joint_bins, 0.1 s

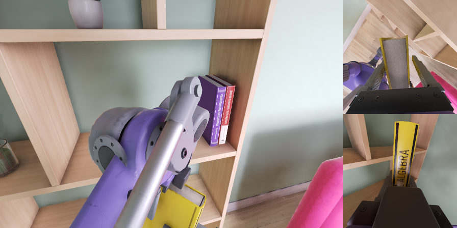R joints 23 -35 109 108 71 73, 335 -90 891, 70 70 13, -71 71 0, 32. L joints -47 5 53 -23 81 -85, 358 -67 953, 15 15 -98, 71 -71 0, 69. Torso joints 21. Head -15 27. Camera 97 -24 1321, 86 -23 -46, -26 -97 0

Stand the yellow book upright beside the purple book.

135 128 130 127 134 130 70 132 137 111 129 126 124 255 128 128 128
